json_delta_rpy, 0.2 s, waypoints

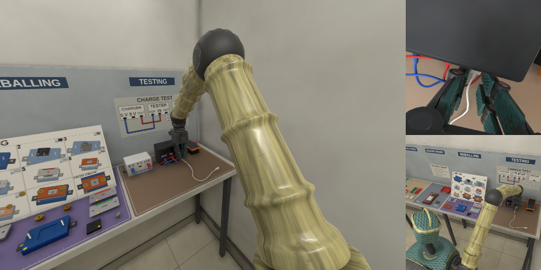R 830 -384 56, -1 -1 -100, 2 -100 1, 22. Base. Camera 127 -54 475, 77 -53 -36, -57 -82 0

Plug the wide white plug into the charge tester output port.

{"arm": {"position": {"x": 1.8, "y": 0.1, "z": 0.3}, "rotation": {"roll": 0.0, "pitch": -0.2, "yaw": 0.0}}, "base": {"forward": 0.1, "left": 0.0, "turn_left": 0.0}}
